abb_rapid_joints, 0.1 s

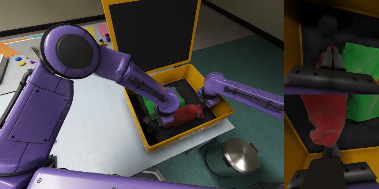R joints 89 58 75 105 -76 -93 -43, 504 -285 46, 8 -14 -99, 85 52 0, 6. L joints 124 -12 45 99 -38 -49 29, 386 -62 46, 1 0 -100, 89 46 1, 7. Torso joints 677. Base. Head 6 54. Camera 123 7 643, 58 6 -81, 10 -100 0
T_ROB_R: MoveAbsJ [89.3,57.5,74.6,104.9,-76.1,-92.7,-43.4], vmax, fine, tool0;
T_ROB_R: g_MoveTo 6.4;
T_ROB_L: MoveAbsJ [123.8,-11.9,45.3,99.1,-37.7,-48.6,28.9], vmax, fine, tool0;
T_ROB_L: g_MoveTo 6.9;
Set_torso [677.2];
Set_base [0.0,0.0,0.0];
Set_head [5.7,54.4];

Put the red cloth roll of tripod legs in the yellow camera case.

T_ROB_R: MoveAbsJ [89.1,58.6,74.3,106.1,-76.9,-92.2,-43.4], vmax, fine, tool0;
T_ROB_R: g_MoveTo 5.0;
T_ROB_L: MoveAbsJ [123.8,-12.8,45.2,99.5,-38.1,-47.6,29.6], vmax, fine, tool0;
T_ROB_L: g_MoveTo 5.1;
